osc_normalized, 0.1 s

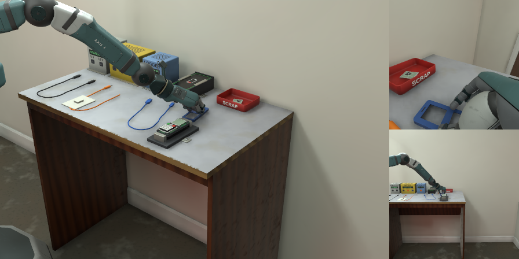R 624 554 824, -3 60 -80, 100 5 0, 18, tips 15 24 124, 15 70 125, 7 44 67. Base. Camera 1404 -717 1538, -46 75 -47, 85 53 0

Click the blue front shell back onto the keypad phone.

[0.000, 0.000, 0.021, 0.000, 0.000, 0.000, 0.95, 0.000, 0.000, 0.000, 0.000, 0.000, 0.000, 0.000, 0.000, 0.000, 0.000, 0.000, 0.000]
